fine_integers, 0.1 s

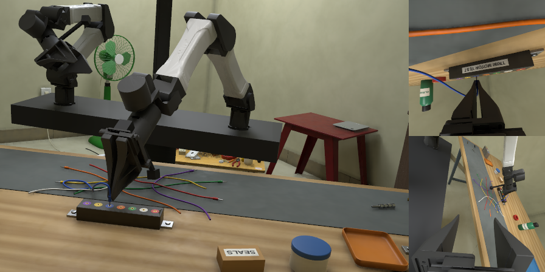R 207 -160 218, 43 72 -55, 87 -16 47, 75. L 654 139 46, 85 -11 -52, 15 99 4, 4. Camera 1364 443 396, -94 -18 -28, -21 97 9
20732,-16034,21822,-17813,-18892,-13710,7500,65366,13905,4565,1816,21132,-510,441

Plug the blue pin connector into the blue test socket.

20733,-16032,21823,-17814,-18892,-13709,7500,65397,13909,4271,1605,21221,-539,0
